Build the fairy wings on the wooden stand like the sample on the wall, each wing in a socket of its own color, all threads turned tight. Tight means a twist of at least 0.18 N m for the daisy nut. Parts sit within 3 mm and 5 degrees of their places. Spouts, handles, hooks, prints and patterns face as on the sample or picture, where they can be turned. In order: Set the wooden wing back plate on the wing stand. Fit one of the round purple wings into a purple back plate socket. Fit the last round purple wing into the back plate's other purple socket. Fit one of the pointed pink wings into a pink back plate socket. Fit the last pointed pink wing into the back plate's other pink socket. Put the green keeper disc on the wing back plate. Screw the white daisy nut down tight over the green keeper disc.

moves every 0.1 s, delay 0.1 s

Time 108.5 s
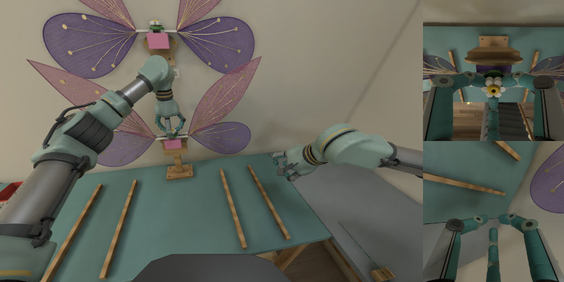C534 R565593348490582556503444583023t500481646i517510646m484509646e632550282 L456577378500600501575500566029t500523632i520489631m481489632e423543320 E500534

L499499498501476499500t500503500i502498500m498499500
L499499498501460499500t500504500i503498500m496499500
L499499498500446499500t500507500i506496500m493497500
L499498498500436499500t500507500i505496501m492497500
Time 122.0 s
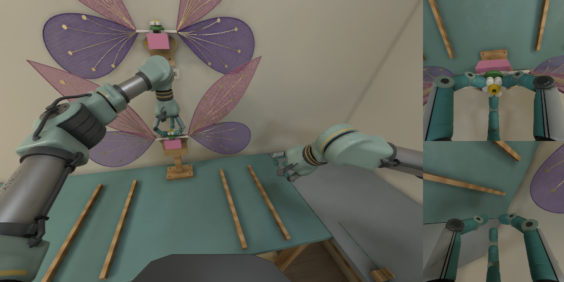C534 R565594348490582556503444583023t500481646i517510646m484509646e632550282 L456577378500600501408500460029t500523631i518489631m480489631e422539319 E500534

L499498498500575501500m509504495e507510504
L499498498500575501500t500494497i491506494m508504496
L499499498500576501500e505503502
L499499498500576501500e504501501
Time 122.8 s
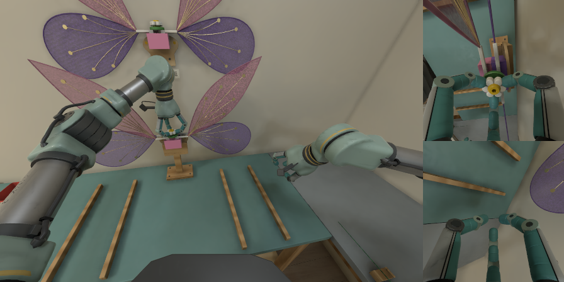C534 R565593348490582556503444583023t500481646i517510646m484509646e632550282 L456577378500600501467499594029t500523631i519489631m480489631e423542320 E500534

L499498498500576501500e503500501
L498499499500576501500e504503501
L499498499500572501500
L499498499500553500500e505504501
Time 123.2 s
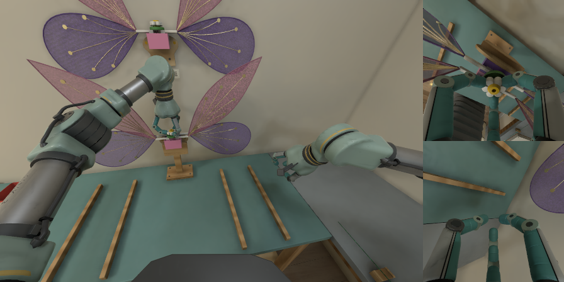C534 R565594348490582556503444583023t500481646i517510646m484509646e632550282 L456577378500600501547499588029t500523631i519489631m481489631e423542320 E500534

L499498498500531500500
Lt500496498i493506495m505502498
Lt500497498i494505496m504501499
hold
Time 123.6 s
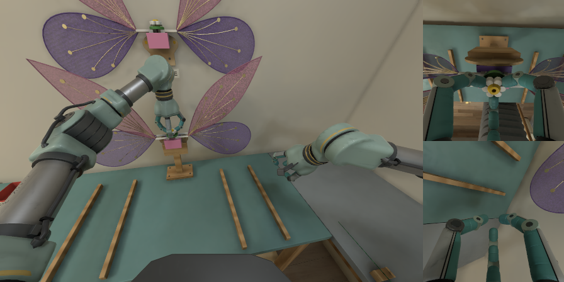C534 R565593348490582556503444583023t500481646i517510646m484509646e632550282 L456577378500600501575500566029t500523631i519490631m480489631e423542320 E500534

Li494505495
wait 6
L499498498501498500500t500498499i496503497m502501499
L499498498501495500500t500499500i499500500m501500500
L499498498501487500500t500502500i501499500m499499500
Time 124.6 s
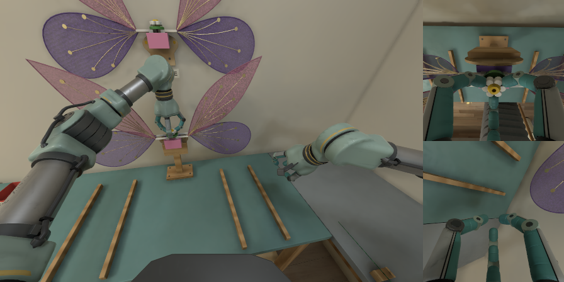C534 R565593348490582556503444583023t500481646i517510646m484509646e632550282 L456577378500600501575499566030t500524632i519490631m480489632e423542320 E500534

L499498498500477500500t500503500i502498500m497499500
L499498498500460499500t500504500i503498500m496498500
L499498498500445499500t500507500i506496500m494497500
L499498498501435499500i507495500m494496500
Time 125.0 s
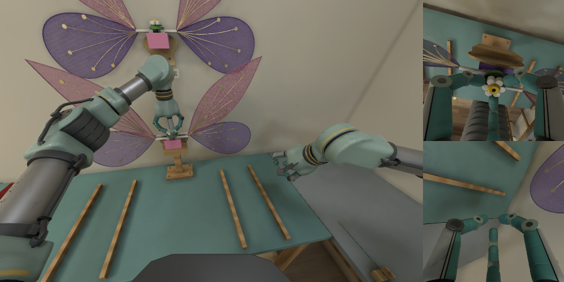C534 R565593348490582556503444583023t500481646i517510646m484509646e632550282 L456577378499600501553499585037t500527632i522488632m477487632e422541319 E500534

L499498498500431499500t500503501i505496501
L499498498501429499500i502498501m498499501
L499499499500429499500i500500501
L499499499500428499500
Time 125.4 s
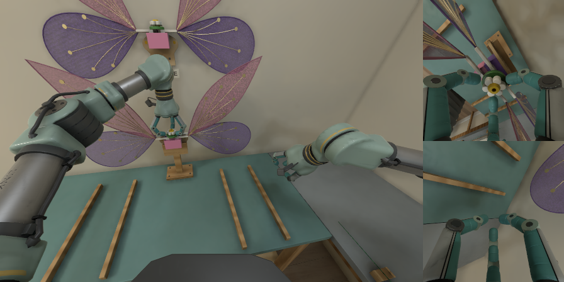C534 R565593348490582556503444583023t500481646i517510646m484509646e632550282 L456577378499600501482498598048t500532633i528484633m472484632e421535318 E500534

L500499499500428499500
L500499499501428499500
L500498498501428499500
L499498498501429499500
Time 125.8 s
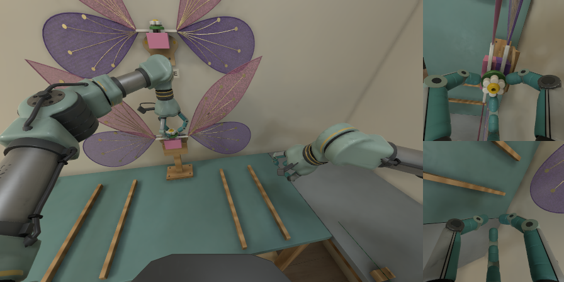C534 R565593348490582556503444583023t500481646i517510646m484509646e632550282 L456577378499600501412499548047t500532633i527484633m472484633e422529316 E500534

L499498499500429499500
L499498499500428499500e510484496
L499499499500428499500e509489498
L499498499501428499500e506494500
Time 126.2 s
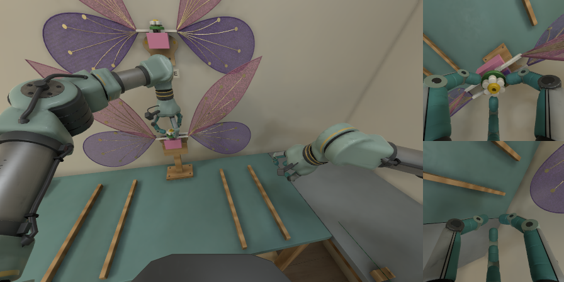C534 R565593348490582556503444583023t500481646i517510646m484509646e632550282 L456577378499600501402499482047t500532633i527484633m472484633e423525315 E500534

L498499499501428499500
L498499499500428499500e505501501
L498499499500428499500e505503502
L498499499500428499500e504504502
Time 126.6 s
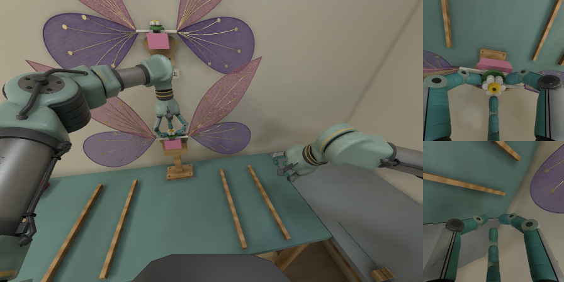C534 R565594348490582556503444583023t500481646i517510646m484509646e632550282 L456577378499600501443500418047t500532633i527484633m472484633e424522315 E500534

L499499499501428499500e502504502
L499499498501428499500e502504502
L498499498501429499500e501504502
L498499498500428499500
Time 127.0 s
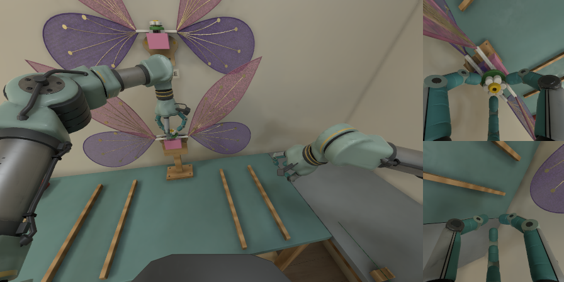C534 R565593348490582556503444583023t500481646i517510646m484509646e632550282 L456577378500600501518501402047t500532633i527484633m472484633e424522315 E500534

L498499498500428499500e503501501
L499498498501428499500e503502502
L499498498501432499500
L498499498501450499500
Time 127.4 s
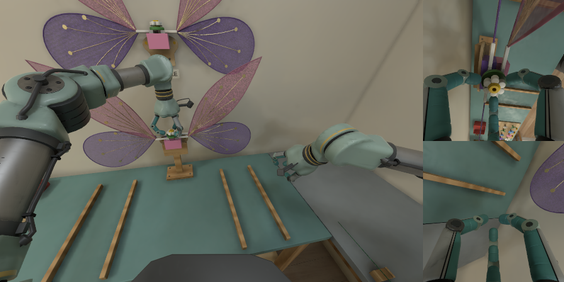C534 R565594348490582556503444583023t500481646i517510646m484509646e632550282 L456577378500600501582501443047t500532633i527484633m472484633e424522314 E500534

L498499498500471499500
hold
hold
hold
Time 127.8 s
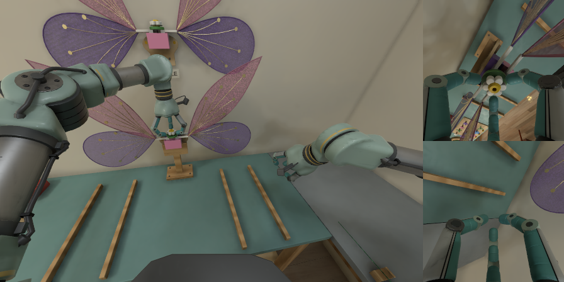C534 R565593348490582556503444583023t500481646i517510646m484509646e632550282 L456577378500600501597500474047t500532633i527484633m472484633e424521314 E500534

hold
L499498499500502500500t500497500i496502500m503502500
L499498499500505500500t500490500i496503500m509505500
L500499498500507500500i496503500m506503500
L499499498500510500500t500494500i495503500m505503500
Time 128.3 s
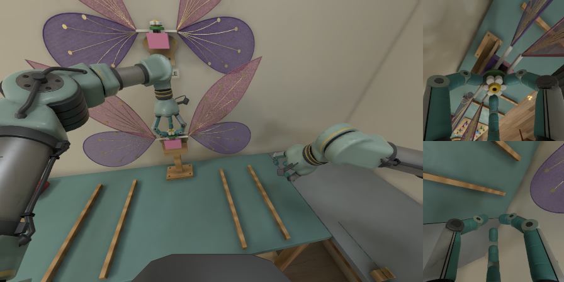C534 R565593348490582556503444583023t500481646i517510646m484509646e632550282 L456577378500600501596500471038t500526633i524486633m477487633e424521314 E500534

L499499498500520500500t500501500i495502500m503502500
L498499499500532500500t500499498i497502498m504502497
L498500499500548501500t500492495i491505493m512506492
L499500499500561501500t500490494i489507492m514507491
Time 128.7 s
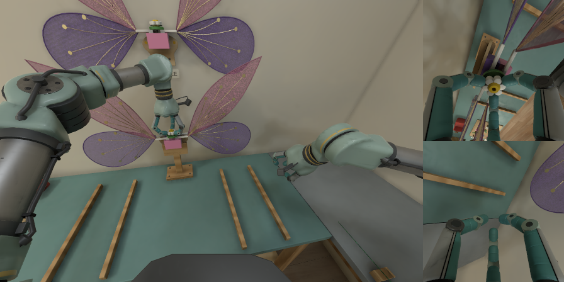C534 R565593348490582556503444583023t500481646i517510646m484509646e632550282 L456577378500600501586500450031t500524633i520488632m480489633e423523315 E500534

L499499499500570501500t500491495i490506494m511506493
L499499499500574501500m511507493
L499499498500575500500t500490495i488507493m512508492
L500499498500575500500t500490494i488507492m513508491
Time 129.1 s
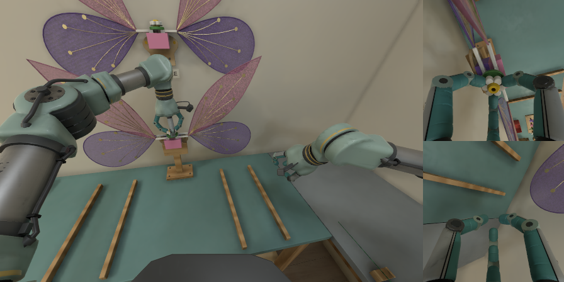C534 R565593348490582556503444583023t500481646i517510646m484509646e632550282 L456577378500600501529501404030t500523632i520489632m481488632e423528316 E500534

L500499498500576501500
L500499498500576501500m512508492
L500499498500576501500t500491495i489507493m512508493
L500499498500576501500
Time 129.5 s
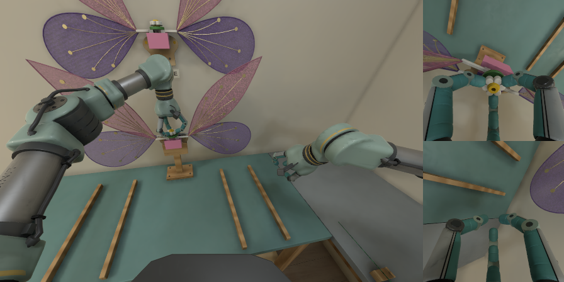C534 R565593348490582556503444583023t500481646i517510646m484509646e632550282 L456577378500600501450500414030t500523632i520489632m481488632e422533318 E500534

L499499498500576501500i490506494m511507493
L499499498500576501500m510507493
L499499498500576501500t500492495
L499499498500576501500m510507494e506511504
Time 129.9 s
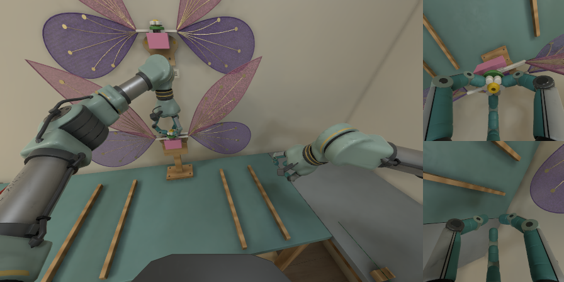C534 R565593348490582556503444583023t500481646i517510646m484509646e632550282 L456577378499600501402500479030t500523632i520489632m481488632e422539319 E500534

L499499498500576501500i491506495m509507494e505505503
L499499498500576501500t500492496e504500502
L498499498500576501500
L498499498500576501500e503503501
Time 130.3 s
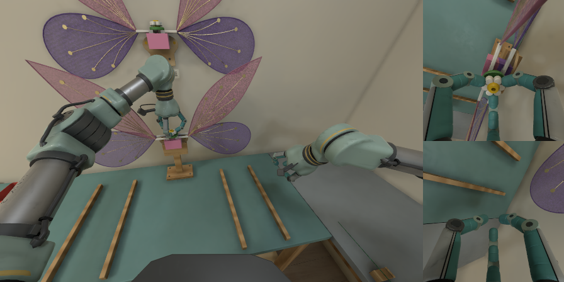C534 R565594348490582556503444583023t500481646i517510646m484509646e632550282 L456577378499600501418499558030t500523632i520489632m481489632e423541320 E500534

L498499498500576501500e503503501
L498499498500576501500e503502501
L498499498500576501500e502500501
L498499498500576501500
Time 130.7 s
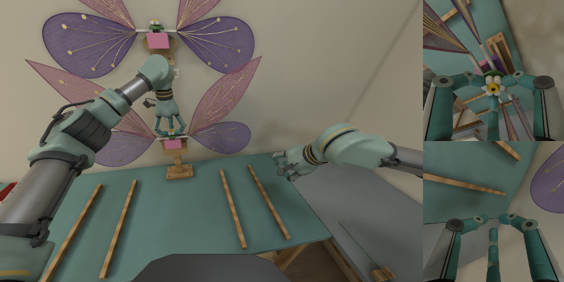C534 R565593348490582556503444583023t500481646i517510646m484509646e632550282 L456577378499600502487498599030t500523632i520489632m480489632e423542320 E500534

L498499498500576501500e503501502
L498499499500572501500e504501501
L498499499500553501500
Li493505495m508507495
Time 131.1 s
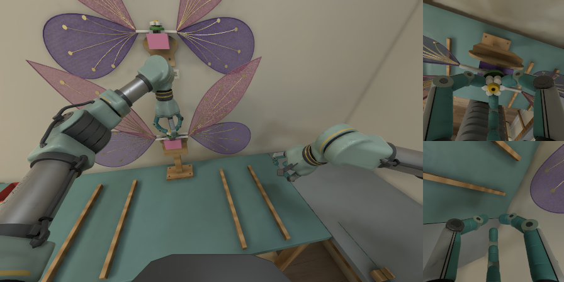C534 R565594348490582556503444583023t500481646i517510646m484509646e632550282 L456577378500600502568499574030t500524632i520489632m480489632e422542320 E500534

L498499498500513500500
hold
hold
hold
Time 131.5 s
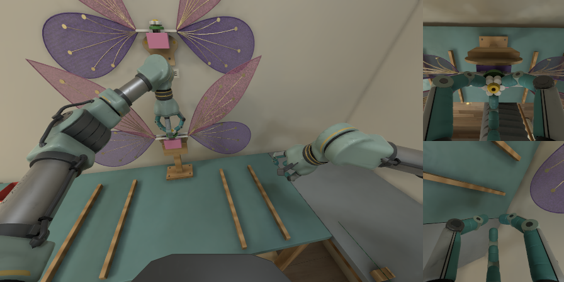C534 R565593348490582556503444583023t500481646i517510646m484509646e632550282 L456577378500600502575499566030t500524632i520489632m480489632e422542320 E500534

hold
L498499499500498500500t500496498i496503498m504503498
L498499499500495500500t500501500i499500500m501500500
L499499499500487500500t500502500i501499500m499499500
L499499498500477500500t500503500i503498500m497498500
L499499498500462500500t500504500i504497500m496498500
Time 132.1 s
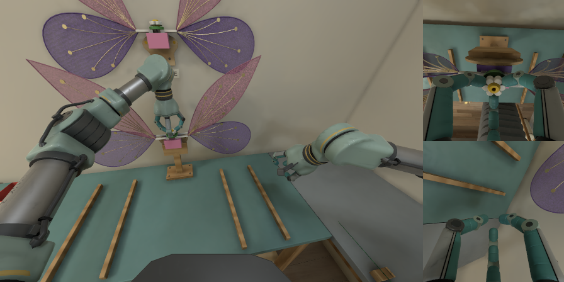C534 R565593348490582556503444583023t500481646i517510646m484509646e632550282 L456577378500600501570499571032t500525633i520489632m479488632e422541320 E500534

L499499498500448499500t500507501i506496500m493497500
L500498498501438499500t500507501m493497500
L500498498501433499500t500503500m496497500
L500498498501432499500m499499500
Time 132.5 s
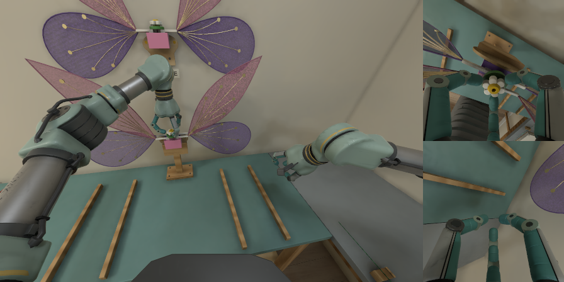C534 R565593348490582556503444583023t500481646i517510646m484509646e632550282 L456577378499600501531499595045t500532633i526485632m474485633e422538319 E500534

L499499498500432499500
L499499498500432499500i501500501
L499498499500431499500
L499498499500431499500e507483497
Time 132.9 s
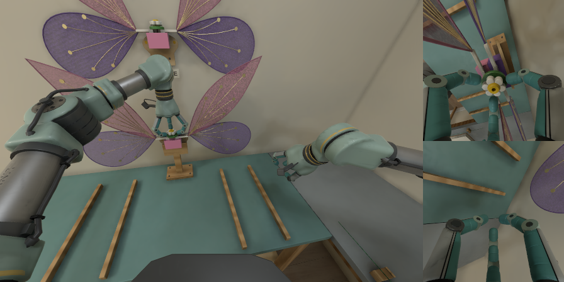C534 R565593348490582556503444583023t500481646i517510646m484509646e632550282 L456577378499600501458499591047t500532633i527484632m472484633e421533317 E500534

L499498499501431499500
L499498499501431499500
L499499498501432499500
L499499499500432499500
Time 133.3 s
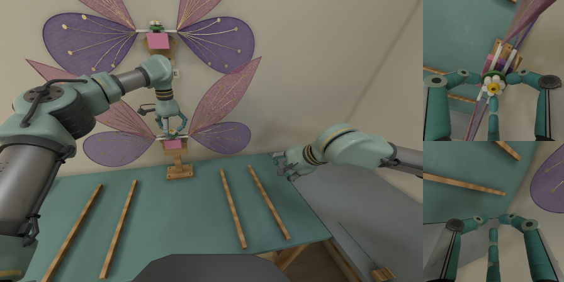C534 R565593348490582556503444583023t500481646i517510646m484509646e632550282 L456577378499600501407499538048t500532633i528484633m472484633e422527316 E500534

L499499499500432499500
L499498499500431499500e508493499
L499498499501434499500e505498500
L499498498501452499500
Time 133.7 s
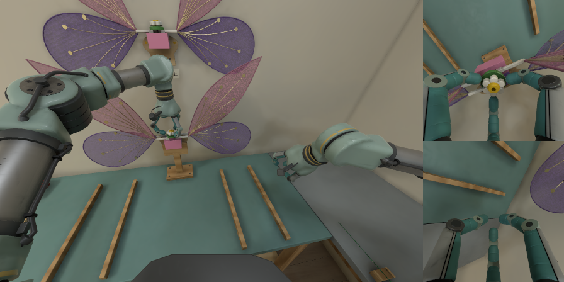C534 R565593348490582556503444583023t500481646i517510646m484509646e632550282 L456577378499600501406500465048t500532633i528484633m472484633e424523315 E500534

L499499498500472499500
hold
hold
hold
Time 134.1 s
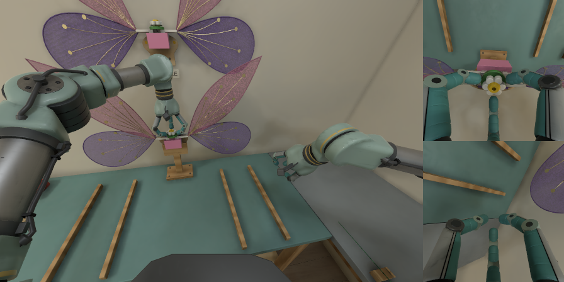C534 R565593348490582556503444583023t500481646i517510646m484509646e632550282 L456576378500600501429500430048t500532633i528484633m472484633e424522315 E500534

hold
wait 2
L499499499500503500500t500497500i497502500m504502500
L499499499500505500500t500496500i496502500
L499499499500506500500i495502500m504502500
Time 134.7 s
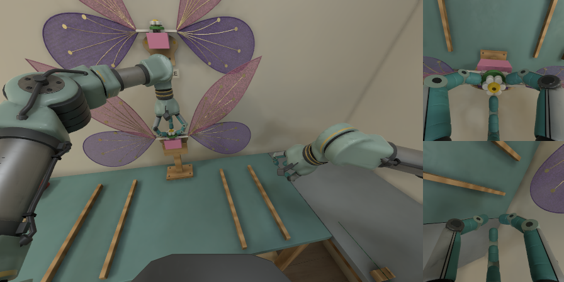C534 R565593348490582556503444583023t500481646i517510646m484509646e632550282 L456577378500600501429500430045t500530633i527485633m474485633e424522315 E500534

Lt500497500i495502500m504502500
L498499498501504500500t500494500i495503500m504502500
L498499498501505500500i495503500m504502500
L499499498500511500500i495503500m504503500
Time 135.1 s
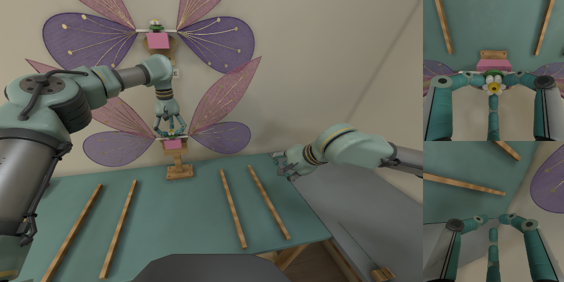C534 R565593348490582556503444583023t500481646i517510646m484509646e632550282 L456577378500600501424500435032t500524633i520488633m479488633e424523315 E500534

L499499498500520500500t500502499i500500499m504503500
L499499498500534501500t500498498i496503497m504502498
L499500498500547501500t500491494i488508491m512505492
L499499498500557501500t500485492i481513486m519508486
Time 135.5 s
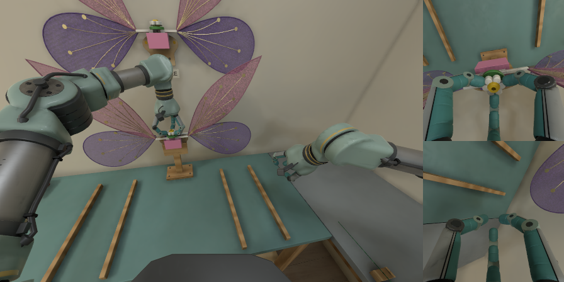C534 R565593348490582556503444583023t500481646i517510646m484509646e632550282 L456577378500600501411500454032t500525632i520487633m480490633e423524315 E500534

L499499497500561500500t500484491i480514484m520510485
L499498497500562500500t500485492
L499498497500563500500
L499498497500563501500i481515484
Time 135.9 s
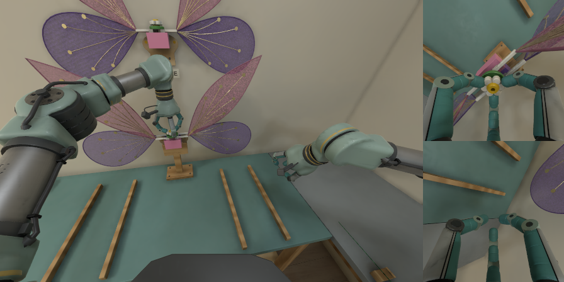C534 R565593348490582556503444583023t500481646i517510646m484509646e632550281 L456577378499600501401499517030t500524632i518487633m481490633e422529316 E500534

L499498497500563501500
L499498497500563500500
L499498497499562500500i482516484m520508485e505514505
L499498497499558500500
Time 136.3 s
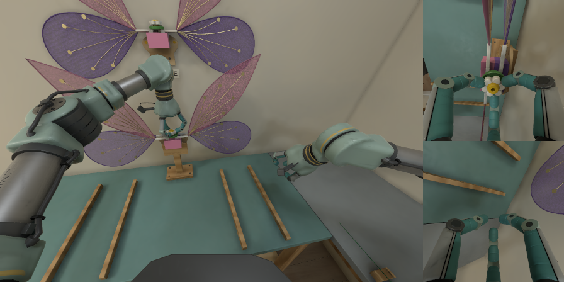C534 R565593348490582556503444583023t500481646i517510646m484509646e632550281 L456577378499600502434498575030t500524632i518486633m480491633e421534317 E500534

L499498497499553501500
L499498497500549501500t500486493i483517484
L499498497500545500500
L500498497499533500500
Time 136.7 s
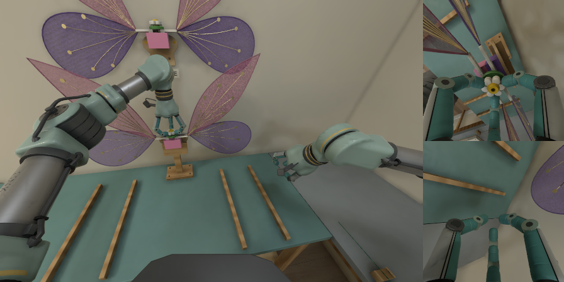C534 R565593348490582556503444583023t500481646i517510646m484509646e632550281 L456577378499600502485498599030t500524632i517486633m480491633e421538318 E500534

Li484518484m521507485
hold
hold
Li485519484m522506484
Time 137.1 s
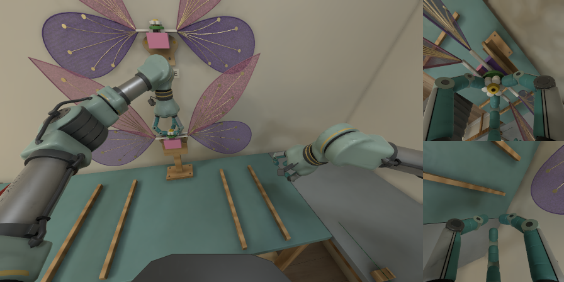C534 R565593348490582556503444583023t500481646i517510646m484509646e632550281 L456577378499600502506498600030t500524632i517486633m480491633e422540319 E500534

hold
hold
L499499498500500500500i485520484m522505484
hold
hold
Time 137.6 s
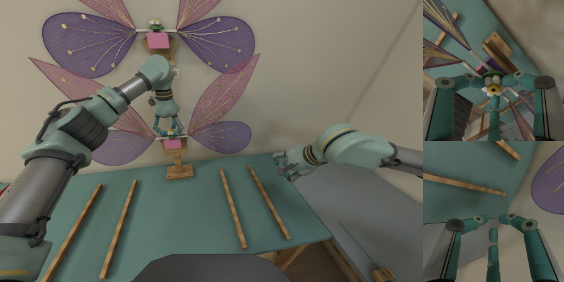C534 R565593348490582556503444583023t500481646i517510646m484509646e632550281 L456577378500600502506498600029t500524632i517486633m480491632e422540319 E500534

Li485521483
L499499498500500500500
hold
Lm522504484
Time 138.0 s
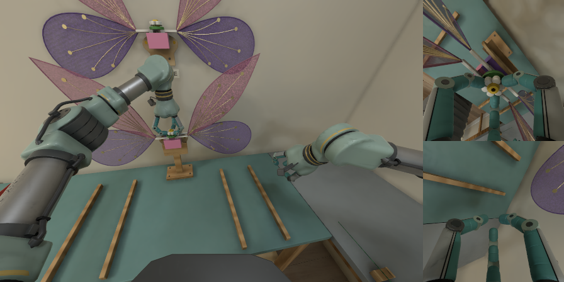C534 R565593348490582556503444583023t500481646i517510646m484509646e632550282 L456577378500600502505498600029t500524632i518487633m480491632e422540319 E500534

hold
Lt500490495i489516489m516504490
Lt500497499i496505498m505501498
Lt500501500i501500500m499500500
Lt500502500i502499500m498499500
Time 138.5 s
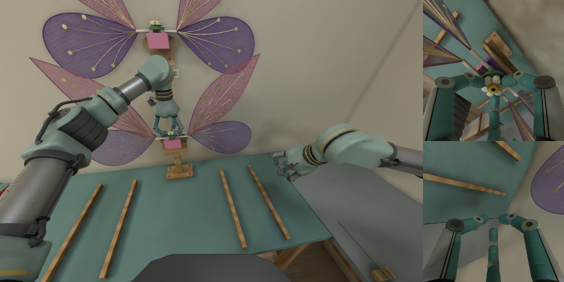C534 R565593348490582556503444583023t500481646i517510646m484509646e632550282 L456577378500600503504497600029t500524632i518487633m480491632e422540319 E500534

Lt500504500i503498500m497498500
Lt500505500i505498500m496496500
Lt500506501i509497500m493493500
Lt500503500i507498499
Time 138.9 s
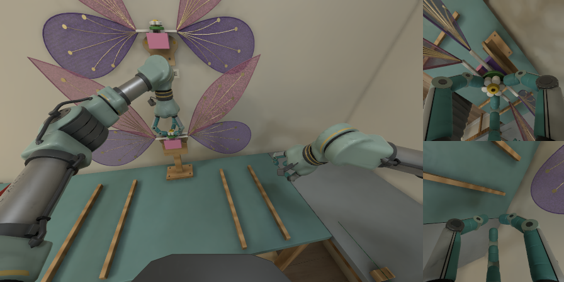C534 R565593348490582556503444583023t500481646i517510646m484509646e632550282 L456577378499600502505498600037t500528632i521485633m477490633e422540319 E500534

Li504499500m497497500
Li501501500m500499500
L499498498
L499495498500502500500
L499491497
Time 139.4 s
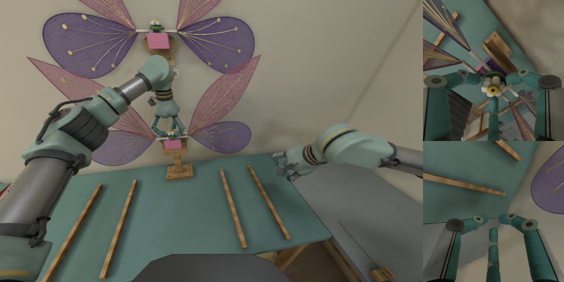C534 R565593348490582556503444583023t500481646i517510646m484509646e632550282 L456577378499600502506498600047t500531632i527484633m472484633e422540319 E500534

L500486494
L501481490501499499500
L502477480503496499500
L502475469505492498500
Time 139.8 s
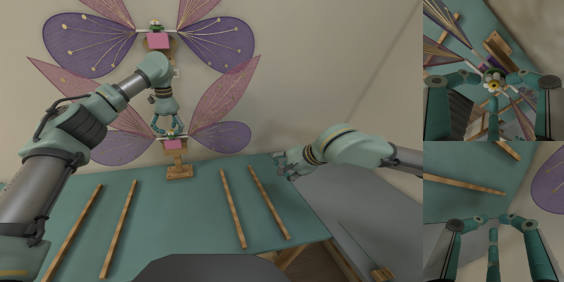C534 R565593348490582556503444583023t500481646i517510646m484509646e632550282 L456574377499600502507498600047t500531632i527484633m472484633e422538319 E500534

L500478455508487497500
L495483445510484495500
L484489440511481495500
L473493439512480494500
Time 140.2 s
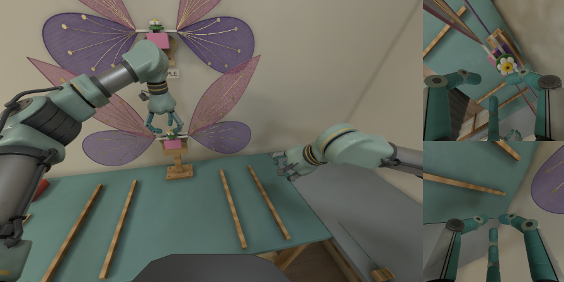C534 R565593348490582556503444583023t500481646i517510646m484509646e632550282 L457567366501599510495490599047t500531632i527484633m472484633e409532313 E500534

L463496441512480494500
L457498444512480495500
L456499449510481495500
L460500456509484496500
